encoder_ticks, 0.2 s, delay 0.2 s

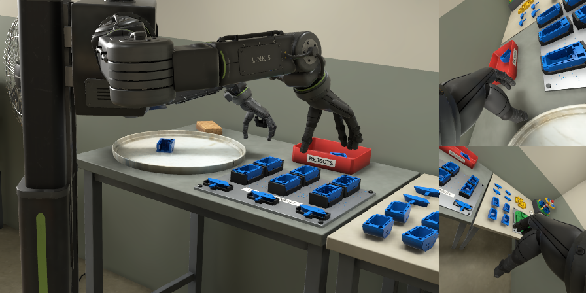R joints 107 87 -103 124 84 -56 15, 449 -310 252, 0 0 -100, 91 42 0, 81, tips 13 -10 103, 18 89 104, 3 90 105, -11 90 102, -24 88 86. L joints -10 42 19 111 -129 70 171, 438 409 76, 1 0 -100, -99 17 -1, 58, tips 13 -4 105, 20 -74 105, 5 -75 105, -9 -33 55, -18 -33 50. Torso joints 746. Base. Camera 144 -1395 553, 10 96 -27, 100 -9 4
3262,3038,880,3461,3003,1405,2218,81,13,-10,103,18,89,104,3,90,105,-11,90,102,-24,88,86,1929,2521,2266,3315,580,2850,3993,58,13,-4,105,20,-74,105,5,-75,105,-9,-33,55,-18,-33,50,746,0,0,2048

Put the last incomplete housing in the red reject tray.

3262,3037,879,3460,3002,1406,2219,81,13,-10,103,18,89,104,3,90,105,-11,90,102,-24,88,86,1633,2420,2540,3452,703,2847,3853,58,13,-4,105,20,-74,105,5,-75,106,-9,-33,55,-18,-33,49,746,0,0,2048
